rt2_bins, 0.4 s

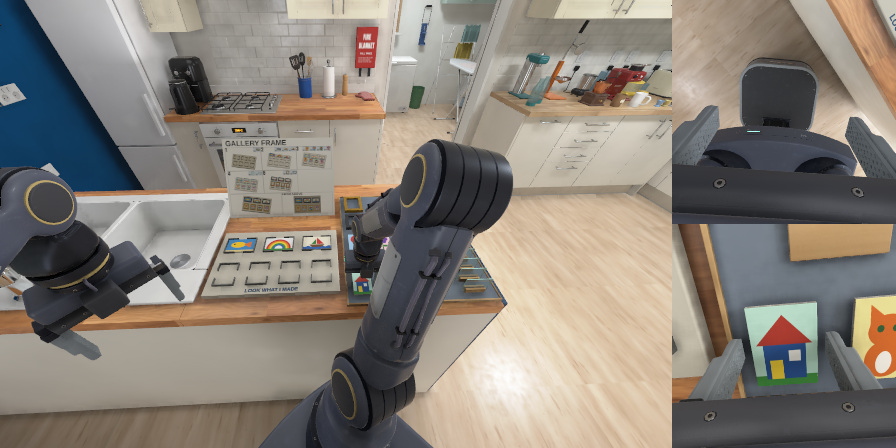R 237 -441 28, 1 0 -100, -74 -67 0, 70. L 378 -6 281, 0 0 -100, 0 -100 0, 110. Base. Head -50 42. Camera 25 -65 645, 48 -57 -67, -77 -64 0

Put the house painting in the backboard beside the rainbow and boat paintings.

0 128 128 129 128 128 128 144 128 128 128 128 128 128 0 128 128 128 128 128
